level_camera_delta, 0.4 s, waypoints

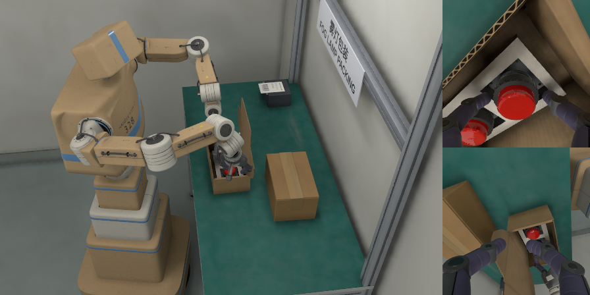R 45 1307 1246, 10 92 38, -96 0 27, 26, tips 0 -22 146, 0 21 147. L 9 1489 1509, 21 97 -12, 53 -1 85, 68, tips 0 43 146, 0 -41 146. Base. Camera 2340, 0 69 72, 100 1 0

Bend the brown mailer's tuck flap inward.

R553496533500494499501t500501500i500500500 L500467502500500501502t500500500i500498500 B500500500
